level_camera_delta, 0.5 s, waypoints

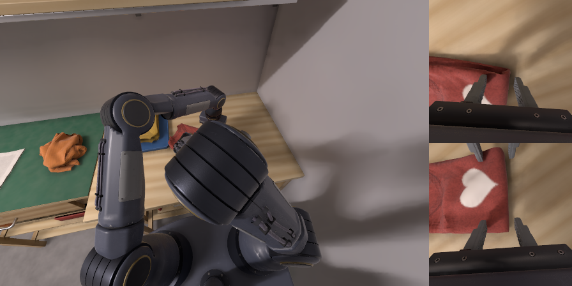R -59 605 370, 10 90 43, 93 7 -35, 49. L -10 607 497, -4 100 9, 93 7 -35, 49. Base. Head -9 54. Camera 1451, 0 81 58, 100 0 0

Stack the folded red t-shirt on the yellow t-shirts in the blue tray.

R501522500 L499521501 B500500500 E499499
